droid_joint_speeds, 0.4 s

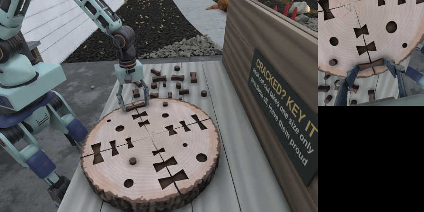R joints -23 38 -9 105 10 39 53, 495 137 86, -1 1 -100, -71 -71 0, 90. Torso joints 400. Base. Camera 903 -437 574, -37 72 -59, 91 40 -8

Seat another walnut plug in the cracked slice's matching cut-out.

[-0.10, -0.12, -0.01, -0.09, -0.05, 0.21, 0.06, 0.35, 0.000, 0.000, 0.000, 0.000]
